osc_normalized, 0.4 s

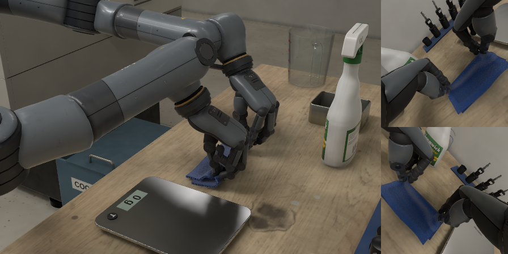R 567 -290 38, -5 5 -100, 88 -47 -7, 0, tips 16 35 124, 24 51 125, 6 49 124, -14 43 56. L 654 -185 37, -7 4 -100, -57 82 7, 0, tips 16 -38 124, 24 -53 126, 6 -55 125, -13 -48 121. Camera 323 -1056 536, 21 87 -45, 97 -24 -1

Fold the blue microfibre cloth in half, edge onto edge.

[0.046, -0.039, -0.047, 0.000, 0.000, 0.000, 1.00, 0.000, 0.000, 0.000, 0.000, 0.000, 0.000, 0.000, 0.000, 0.000, 0.000, 0.000, 0.000, 0.047, -0.041, -0.049, 0.000, 0.000, 0.000, 1.00, 0.000, 0.000, 0.000, 0.000, 0.000, 0.000, 0.000, 0.000, 0.000, 0.000, 0.000, 0.000]
